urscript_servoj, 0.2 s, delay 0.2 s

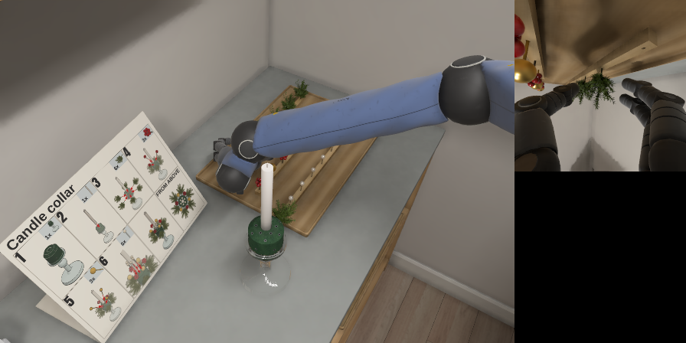R joints 54 41 -77 67 -44 -79 65, 926 -607 66, 35 -79 -50, 91 40 0, 72, tips 0 -48 176, 15 46 178, -15 47 178. Torso joints 919. Base. Camera 483 142 898, 32 -60 -73, -88 -47 0
servoj([0.9395, 0.7221, -1.3391, 1.1721, -0.7760, -1.3720, 1.1261])
rq_move(134)
set_thumb([0.000, -0.048, 0.176])
set_index([0.015, 0.046, 0.178])
set_middle([-0.015, 0.047, 0.178])
set_torso([0.919])
set_base([0.000, 0.000, 0.0000])

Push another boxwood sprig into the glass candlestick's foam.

servoj([0.9497, 0.7241, -1.3644, 1.1584, -0.7527, -1.3464, 1.1177])
rq_move(135)
set_base([0.000, 0.000, 0.0002])
